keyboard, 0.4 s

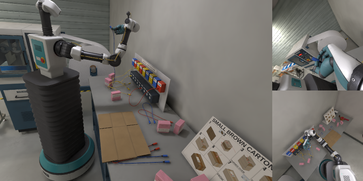R -203 159 1368, -96 26 -10, -8 9 99, 0, tips 19 35 106, 19 55 109, 6 44 65, -10 40 58, -21 39 54. Base. Camera 764, 4 47 88, 100 -9 0

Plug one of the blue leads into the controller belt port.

> a18 r85 s1 k6 e3 j7
